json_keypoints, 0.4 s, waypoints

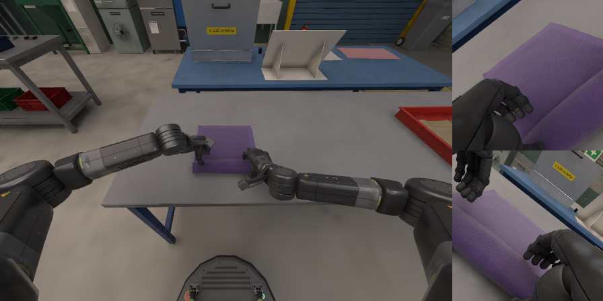R 476 -88 32, 34 15 -93, 91 19 36, 57, tips 15 11 124, 21 83 125, 4 83 125, -12 83 122, -28 85 110. L 505 86 50, -5 -15 -99, -98 19 2, 43, tips 15 -18 124, 21 -76 125, 4 -76 125, -13 -76 122, -28 -78 109. Base. Head 0 46. Camera 101 0 560, 66 0 -76, 0 -100 0
{"right": {"points": [435.7, -106.5, 143.1, 441.2, -95.8, 17.7, 511.2, -80.9, 45.5], "thumb": [14.7, 11.0, 124.1], "index": [21.4, 82.5, 125.3], "middle": [3.6, 83.0, 125.3], "ring": [-12.4, 83.5, 121.7], "little": [-27.7, 85.4, 109.5]}, "left": {"points": [511.3, 104.4, 168.2, 474.6, 91.7, 50.4, 536.0, 79.9, 49.2], "thumb": [14.8, -18.2, 124.4], "index": [21.2, -75.7, 125.2], "middle": [3.8, -75.8, 125.1], "ring": [-12.7, -76.3, 121.7], "little": [-27.9, -78.0, 109.1]}, "base": [0.0, 0.0, 0.000], "head": [-0.001, 0.799]}

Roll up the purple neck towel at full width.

{"right": {"points": [435.6, -106.5, 143.3, 441.1, -95.8, 17.9, 511.1, -80.9, 45.7], "thumb": [14.5, 11.1, 124.1], "index": [21.4, 82.7, 125.3], "middle": [3.6, 83.2, 125.4], "ring": [-12.3, 83.9, 121.7], "little": [-27.6, 85.4, 109.5]}, "left": {"points": [475.5, 104.3, 168.2, 450.1, 92.8, 45.7, 522.5, 78.8, 54.5], "thumb": [14.7, -11.7, 124.4], "index": [21.2, -82.3, 125.2], "middle": [3.7, -82.5, 125.1], "ring": [-12.8, -82.9, 121.7], "little": [-27.5, -84.8, 109.1]}, "base": [0.2, 0.0, 0.000]}
